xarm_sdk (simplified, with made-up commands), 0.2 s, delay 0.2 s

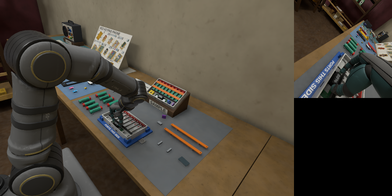R 367 129 38, -1 1 -100, -1 100 1, 21, tips 13 16 105, 12 62 105, 5 37 53. Base. Camera 52 -359 508, 60 61 -52, 73 -68 6
arm.set_servo_cartesian([367.0, 129.5, 38.4, 179.4, -0.6, -179.4])
arm.set_gripper_position(219)
arm.move_thumb(12.6, 16.0, 104.5)
arm.move_index(12.5, 61.6, 105.2)
arm.move_middle(5.3, 37.2, 53.4)
base.move(0.0, 0.0, 0.0)

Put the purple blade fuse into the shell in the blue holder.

arm.set_servo_cartesian([366.4, 128.6, 60.3, 179.3, -0.6, -179.4])
arm.set_gripper_position(223)
arm.move_thumb(12.7, 15.7, 104.5)
arm.move_index(12.5, 62.6, 105.2)
arm.move_middle(5.3, 37.0, 62.0)
base.move(-0.1, 0.0, 0.0)
